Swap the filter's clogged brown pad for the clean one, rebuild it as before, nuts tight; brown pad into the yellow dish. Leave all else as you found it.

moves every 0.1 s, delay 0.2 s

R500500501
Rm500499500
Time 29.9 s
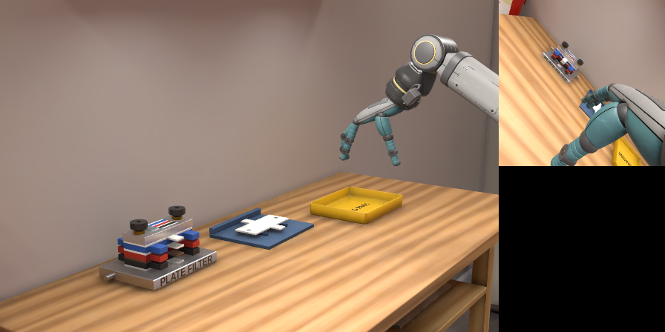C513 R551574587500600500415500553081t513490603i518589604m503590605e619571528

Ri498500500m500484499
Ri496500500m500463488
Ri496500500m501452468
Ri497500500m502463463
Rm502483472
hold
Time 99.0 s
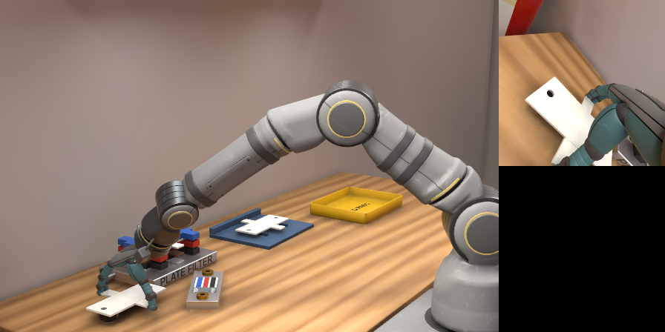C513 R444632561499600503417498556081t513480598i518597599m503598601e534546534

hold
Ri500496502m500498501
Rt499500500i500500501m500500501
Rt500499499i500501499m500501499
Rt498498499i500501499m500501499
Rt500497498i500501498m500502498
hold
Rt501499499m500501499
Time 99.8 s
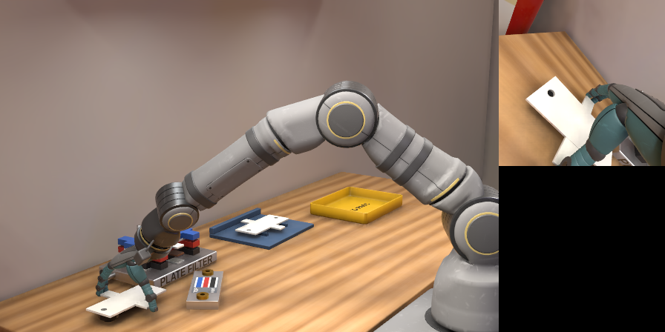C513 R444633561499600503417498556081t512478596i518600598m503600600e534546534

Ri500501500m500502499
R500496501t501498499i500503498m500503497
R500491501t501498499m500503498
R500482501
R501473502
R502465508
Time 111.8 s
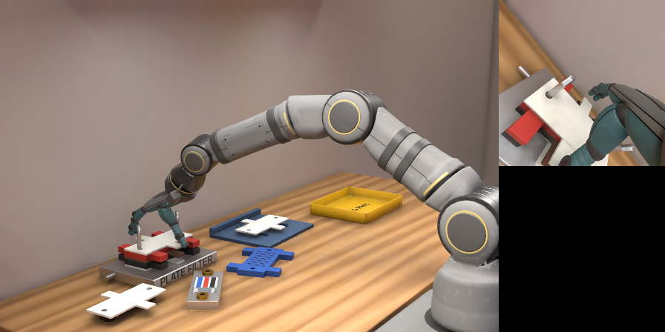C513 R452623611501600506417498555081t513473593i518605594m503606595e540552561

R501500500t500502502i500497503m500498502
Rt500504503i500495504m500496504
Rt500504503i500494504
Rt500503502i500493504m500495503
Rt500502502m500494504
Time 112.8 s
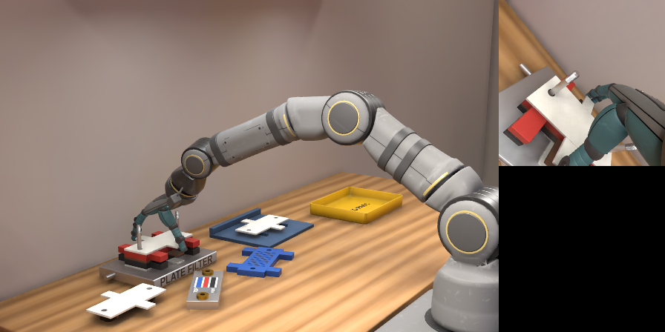C513 R452623611501600506417498555081t513478597i517599599m503599600e540552561

Rt500507503i500491503m500495502
Ri500492504
hold
Rt499506503
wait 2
R500499501t500505502
R500495501t500504501i500493503
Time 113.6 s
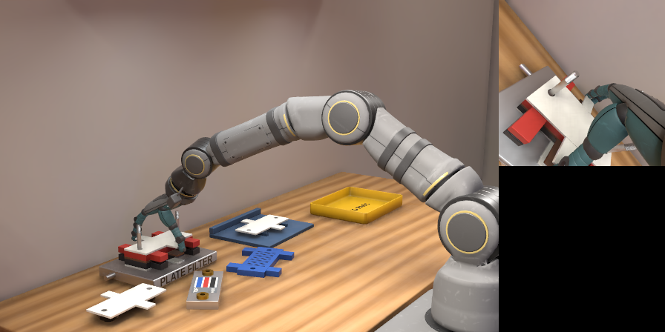C513 R452623611501600506417498555081t513480598i518598599m503598600e540552561

R500489501m500497501
R500481501
R500474500m500496501
R500469500t498502501
R500467500
R501466501
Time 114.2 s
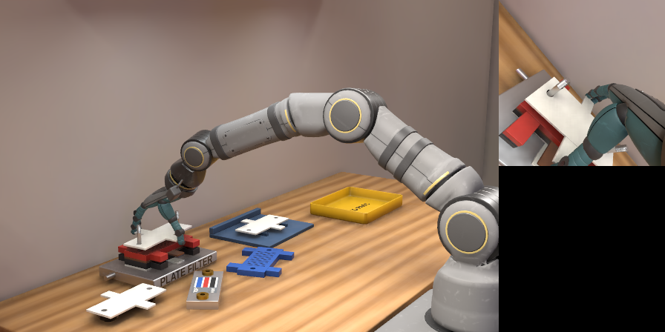C513 R452617611501600506417498555081t514481598i518598599m503598600e541550560

R502465501
R507466502500499500500
R516471503499497500500
R529481505499495500500
R545493507499493500500
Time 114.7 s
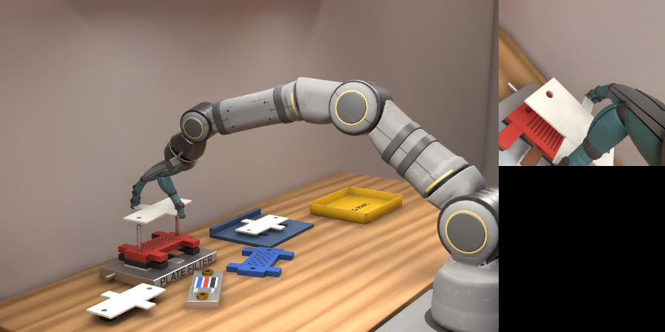C513 R453604612501600506417498555081t513480598i518598599m503598600e544546560

R557506509499491500500
R565516511499490501500
R567525511498490501500t500502501
R567531511498490501500
R564536510498490500500e546495518
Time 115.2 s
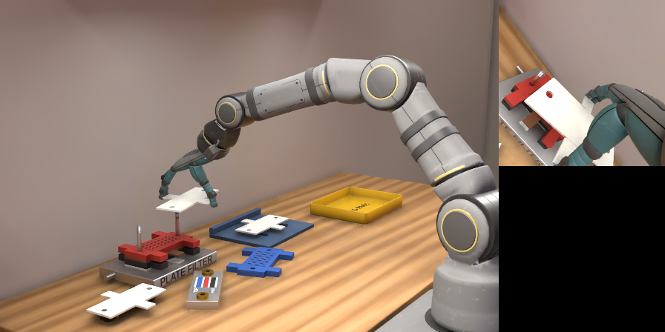C513 R472604615500600505411498546081t513480598i518598599m503598600e561536561

R560539510499491500500
R552542509499492500500
R543544508499494500500
R530541505499495500500
R518534503
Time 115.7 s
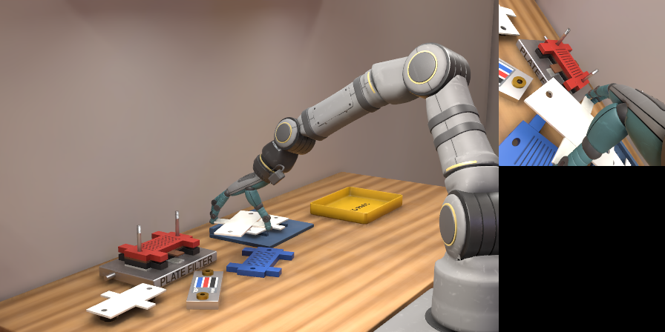C513 R496619618498600503406498534081t513480598i518598600m503598600e578536569

R509523501
Ri499494502
R501505501
hold
hold
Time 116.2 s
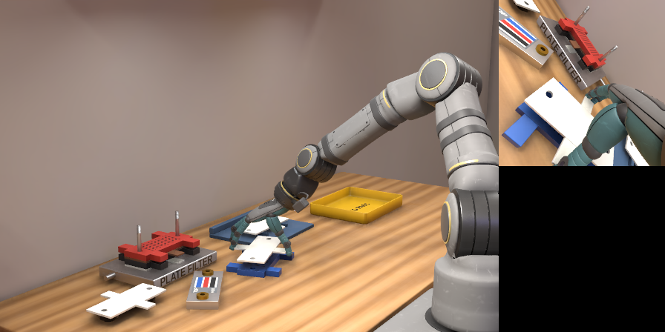C513 R503630619498600502405498531081t513480598i518598599m503598600e581540573

hold
R500504500
R500508500500500501500
R500511500
R500511500
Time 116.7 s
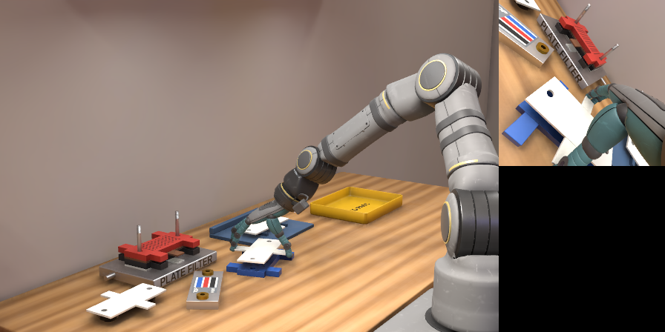C513 R503631619498600502405498531081t513480598i517598599m503598600e581541574

hold
hold
hold
hold
Rt497502500i500496502
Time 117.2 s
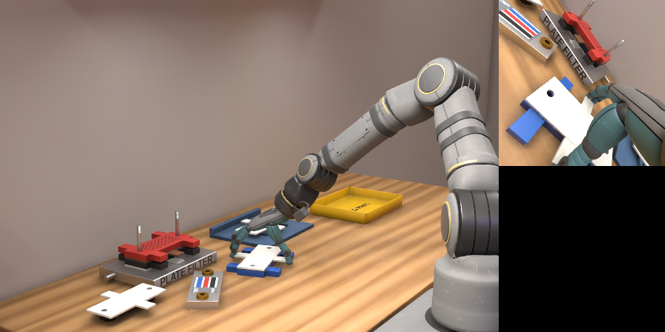C513 R502634619498600502405497531081t513480598i517598599m503598600e581542576

Rt500501500i500499500m500499500
Rt500499500i500501500m500501500
Rt501498499i500501499m500501499
Rt499497498i500501499m500502498
Rt498497498i500501498m500502498
hold
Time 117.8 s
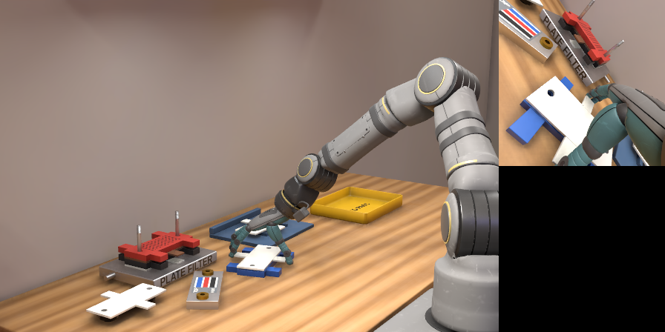C513 R502634619498600502405497531081t513478597i517600598m503599599e581542576

Rt501500500i500502499
R500499500t501499499i500503499m500502499
R500494500i500502499m500502499
R500487500m500502499
R499477500
R496468500
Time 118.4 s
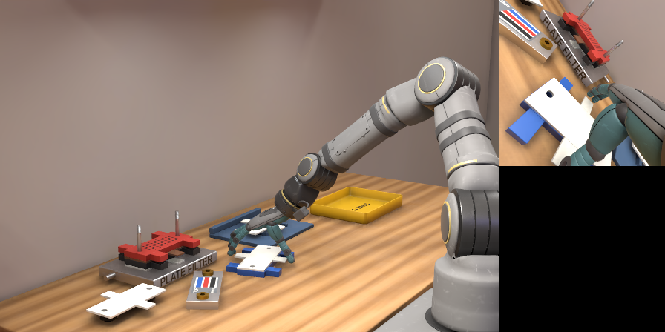C513 R503633619498600502405497531081t513475595i518603596m503603597e581541575

R488461499500502500500
R478457497499503500500t500503502i500497502m500497502
R466457494499505499500t500508505i500492506m500492506
R456458493499507499500t500512507i500488507m500488507
R447462492499508499500t500510506i500487507m500488506
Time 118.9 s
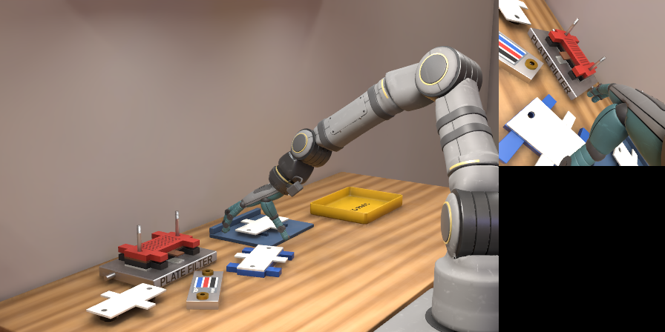C513 R497618618498600502406497533081t513478597i517600598m503601599e578536568

R442465491500509500500i500486505m500487504
R438469491500510500500t500504502i500490503m500489502
R436472490500510500500t500507502m500496500
R435477490499510499500t500506502m500496500
R437484490499510499500
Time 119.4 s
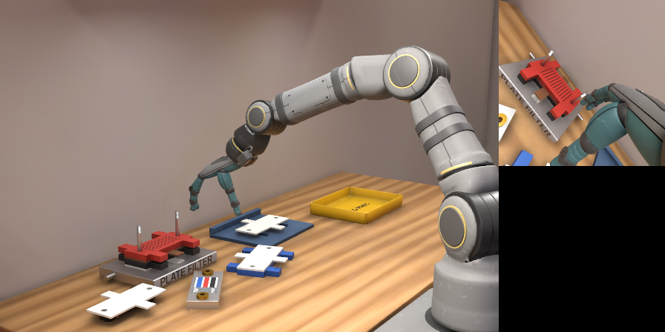C513 R474604615499600501411499545081t513489603i517583605m503583605e562537563

R447495491500509499500t500503501m500498500
R459504493500507500500t500503501i500499500
R474511496t500507502i500496501m500499500
R486514498500502501500t500502500i501500500m501500500
R494511500t500502500i500498500m500499500
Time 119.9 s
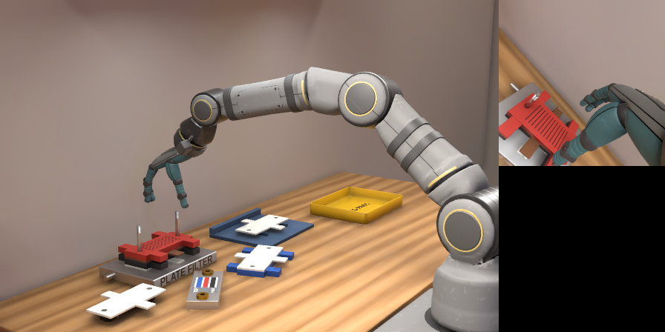C513 R454602612501600499416501555073t513496605i517581606m503581605e545547562

Rt500505501i500496500m500497500
hold
Rt500497499i500503500m500501500
Rt500496498
hold
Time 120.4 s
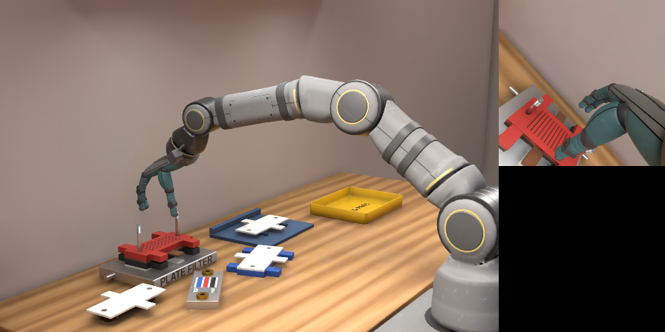C513 R452605612500600500417500555065t513501606i518578606m504579605e544549562

R500503500t500501499i500498499m500498500
R500509500t500502500i500499500m500498500
R500519500t500514501i500492501m500494500
R501529501t500501500i500499500m500499500
R501535501t500512500i500492500m500496500
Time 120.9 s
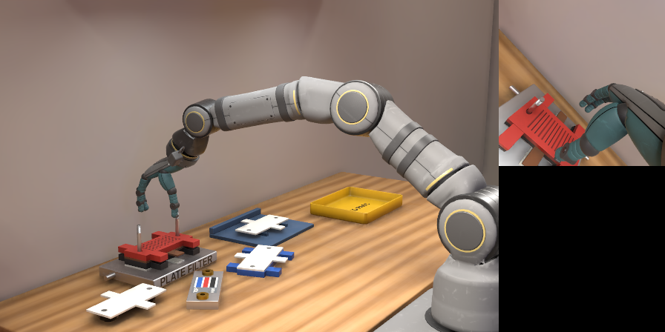C513 R452607612500600500417500555065t513501605i518579606m504579605e543549562

R501538500t500495499i500502499m500501500
R500534500
R500527500
R500517500t500497500
R501509500
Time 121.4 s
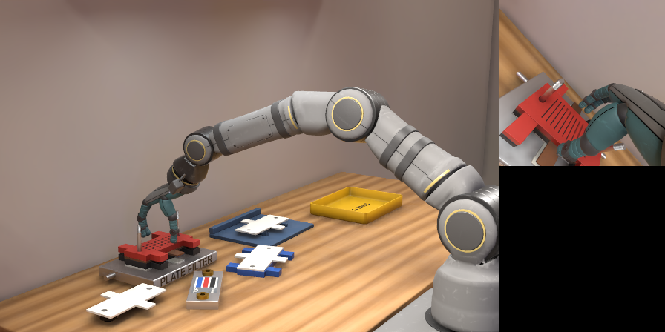C513 R452621612500600500417500555063t513501604i518578605m504578605e542552563

R501503500
hold
Rt500505500i500495500m500495500
Rt500504500
Rt500504500i500495500m500495500
Rt500504500i500495500m500495500
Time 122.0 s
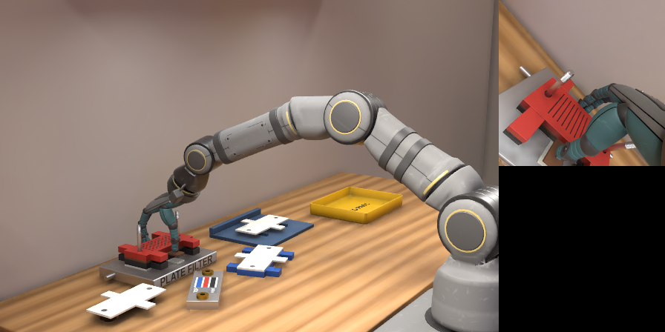C513 R452623612500600500417500555061t513502605i518576605m504577605e541553563

Rt500504500i500495500m500495500
Rt500504500i500495500m500495500
Rt500499500i500501500m500495500
Rt500505500i500496500m500498500
Rt501519498i500488499m500495499
Rt502532494i499479497m500490498
Rt502535492i499477496m500488498
Rt502535491i499475495m500487498
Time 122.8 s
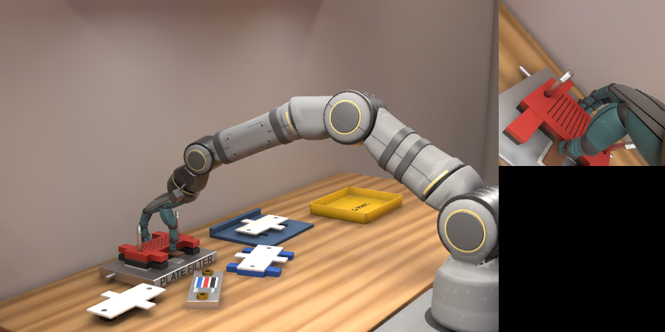C513 R452623612500600500417500555050t513508604i518571605m504571605e541553563

Rm500486498
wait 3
R500494501
R500488501
R500478501
R501472500
R501467500
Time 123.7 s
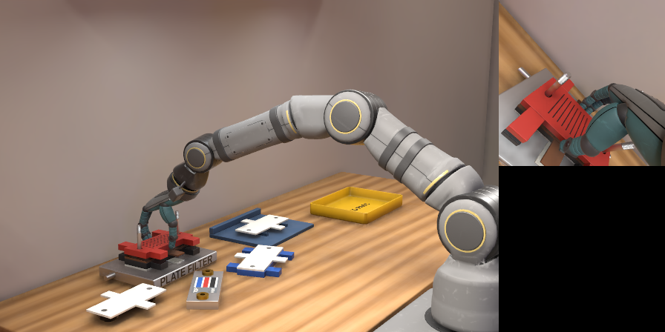C513 R452620612500600500417500555050t513508605i517570605m503571605e542552563

R501467500
R500466500
R501468500
R506470501
R514476503500498500500
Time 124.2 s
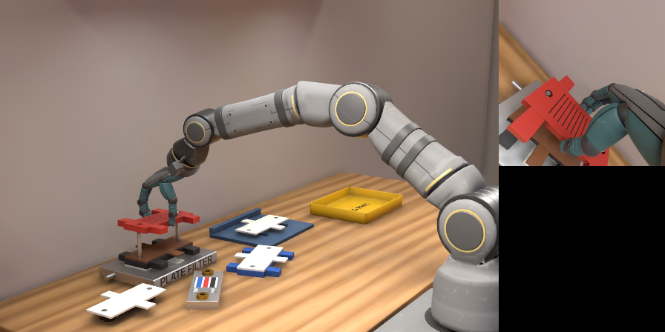C513 R452608612500600500417500555050t513508604i517570605m503571605e543549562

R530486505500495500500
R544496508500493500500
R557507509500491500500
R564516510500490500500
R567523511499489499500
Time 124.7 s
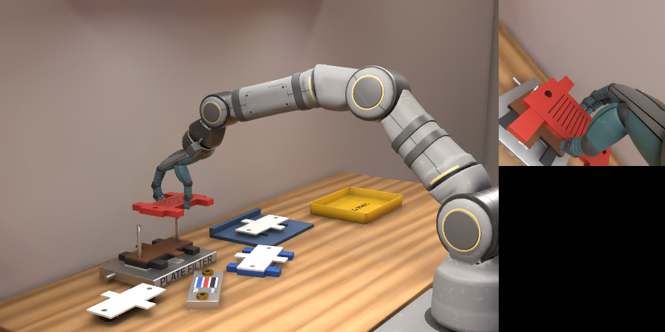C513 R464602614500600500413500550050t513508604i517570605m503571605e554541562

R567527511499489499500e548489513
R564530511499490499500
R560533510499490500500
R552537508500491500500
R543540507500493500500
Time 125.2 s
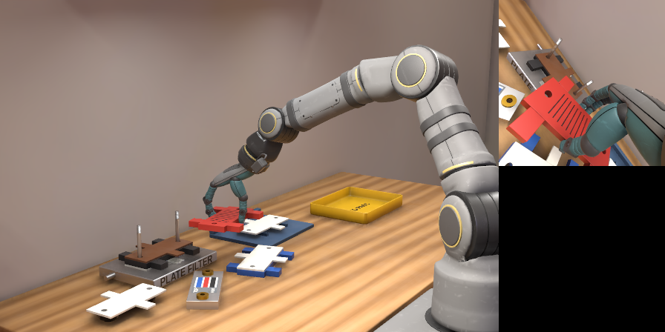C513 R490613618500600500407500536050t513508604i517570605m503571605e572536566

R530538505500495500500
R518533503
R508524501
R503515501
R501508500
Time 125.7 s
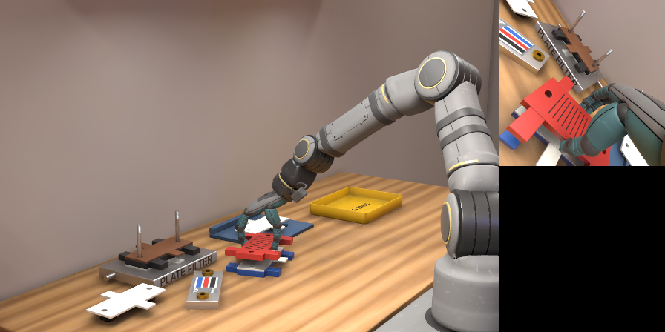C513 R502628619500600499405500530050t513508604i517570605m503571605e581540573

hold
R500501500
hold
hold
Rt501518498i500487499m500493499
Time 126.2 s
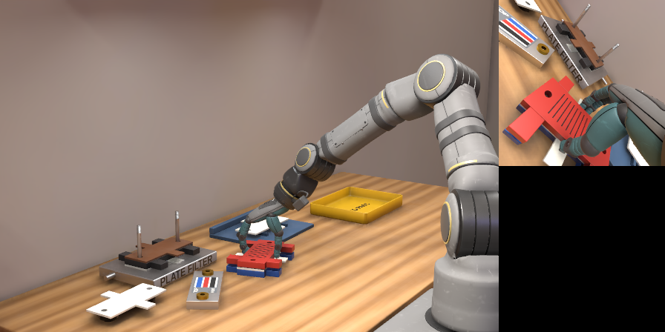C513 R503630619500600500405500530050t513508604i517570605m503571605e580541574

Rt499500500i500499500m500499500
Rt500499500i500501500m500501500
Rt500499500i500502500m500502500
Rt500499500i500503500m500503500
Rt500499500i500503500m500503500
Rt500494500i500506500m500506500
Rt501496500i500504500m500504500
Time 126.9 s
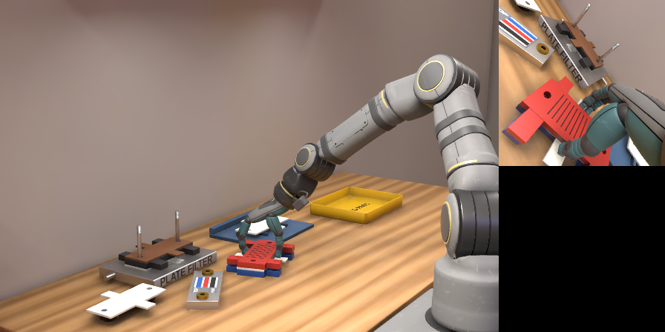C513 R503630619500600499405500530057t512504604i517574605m503574605e580541574

Rt501498500i500501500m500501500
Rt500501500
R500497500t500494500i500506500m500506500
R499490500t500489499i501512499m500512500
R495480499t500484496i501516496m500517497
R488467498500502500500t500483493i500517492m500518493
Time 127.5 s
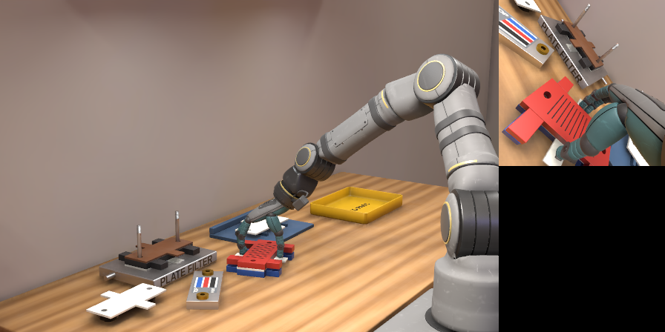C513 R503629619500600499405500530074t513496605i517583605m503582606e580540574

R477459496501504500500t500483491i500517490m500518490
R465456494501506500500t499487492i500513492
R454458492502507500500
R444461491502509500500t500497497
R438465490502510500500
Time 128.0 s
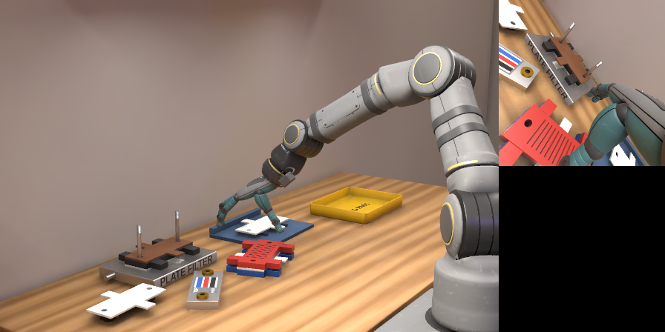C513 R493614618500600500406500535081t512474595i518604595m503605596e574535566

R434467489502511500500
R433472489503511500500
R432477488503511500500
R437487489503510500500
R447498490502508500500
